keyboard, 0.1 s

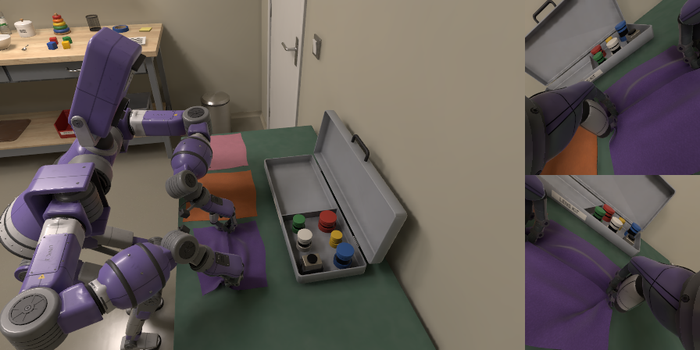R -90 799 502, 1 100 0, 99 -1 17, 0, tips 17 51 117, 22 57 124, 5 38 118, -10 41 57. L -123 800 689, 0 100 0, -98 0 -17, 0, tips 19 -51 117, 23 -62 124, 4 -43 119, -10 -40 60. Base. Camera 1613, 0 64 77, 100 0 0

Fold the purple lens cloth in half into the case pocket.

R> middle 0 -1 -1 L> thumb 0 -1 -1 index 0 1 0 middle 0 1 0 ring 0 -1 -1
